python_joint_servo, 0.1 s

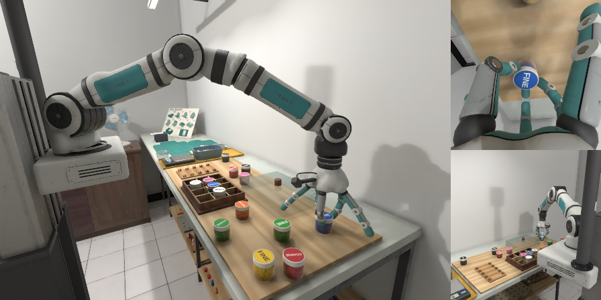R joints 35 63 59 0 58 -58, 634 -394 917, 0 0 -100, 92 40 0, 41, tips 0 -29 146, 107 -35 134, 17 23 146, -17 22 147, -109 -35 132. Torso joints 760. Base. Camera 138 -745 1264, 45 85 -25, 88 -48 -4
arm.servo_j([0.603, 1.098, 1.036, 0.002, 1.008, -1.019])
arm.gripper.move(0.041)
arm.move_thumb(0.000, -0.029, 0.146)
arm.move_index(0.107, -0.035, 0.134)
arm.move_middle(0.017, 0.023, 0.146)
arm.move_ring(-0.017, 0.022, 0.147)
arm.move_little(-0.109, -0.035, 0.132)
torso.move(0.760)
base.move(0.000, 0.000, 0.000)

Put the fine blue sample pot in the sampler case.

arm.servo_j([0.602, 1.088, 1.039, 0.002, 1.013, -1.017])
arm.gripper.move(0.026)
arm.move_thumb(0.000, -0.018, 0.142)
arm.move_index(0.101, -0.033, 0.139)
arm.move_middle(0.011, 0.015, 0.143)
arm.move_ring(-0.011, 0.015, 0.143)
arm.move_little(-0.103, -0.033, 0.137)
